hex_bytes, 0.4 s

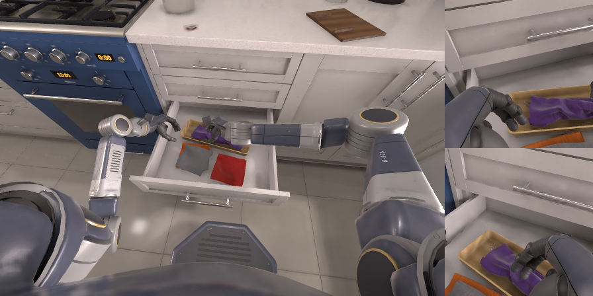R -51 567 425, -49 87 3, 5 0 100, 39, tips 15 20 124, 24 74 125, 7 74 125, -10 40 66, -22 39 60. L -199 566 433, 50 87 -3, -6 0 -100, 40, tips 15 -19 124, 24 -74 125, 7 -74 125, -10 -40 66, -22 -40 59. Base. Head 6 57. Camera 704, 0 84 54, 100 0 0

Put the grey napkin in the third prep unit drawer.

7E076882D868803628A6C7FF83E8008007E78007F77DA80080080080080A8017F37F38797CA800800800AD08017AB7FD80081A80080082F7FE8008027F4800800800800800800800800
